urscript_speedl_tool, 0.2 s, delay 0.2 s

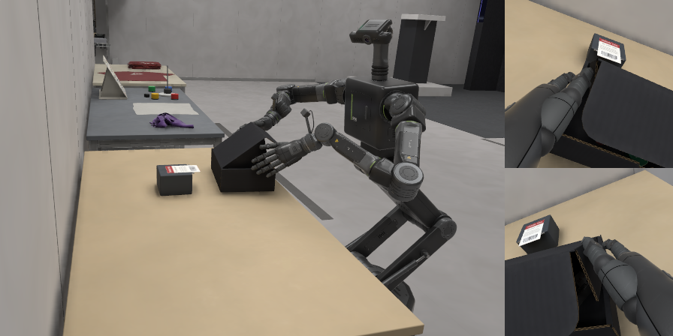R 36 479 1811, -1 60 -80, -99 12 10, 35, tips 62 98 77, 27 143 97, 4 153 102, -18 145 98, -40 123 85. L 98 481 1602, -45 60 66, 76 -12 64, 32, tips 60 -101 75, 27 -143 97, 4 -154 102, -17 -145 97, -40 -123 84. Base. Camera 594, 2 31 95, 100 -5 0

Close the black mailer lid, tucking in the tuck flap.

speedl(in_tool([0.070, 0.047, -0.097, 0.00, 0.00, 0.00]), a=5) # right
rq_move(167) # right
set_thumb([-0.009, 0.019, -0.018]) # right
set_index([0.000, 0.000, 0.000]) # right
set_middle([0.000, 0.000, 0.000]) # right
set_ring([0.000, 0.000, 0.000]) # right
set_little([0.000, 0.000, 0.000]) # right
speedl(in_tool([0.125, -0.067, -0.119, 0.00, 0.00, 0.00]), a=5) # left
rq_move(171) # left
set_thumb([-0.024, -0.015, -0.005]) # left
set_index([0.000, 0.000, 0.000]) # left
set_middle([0.000, 0.000, 0.000]) # left
set_ring([0.000, 0.000, 0.000]) # left
set_little([0.000, 0.000, 0.000]) # left
set_base([0.000, 0.000, 0.00])
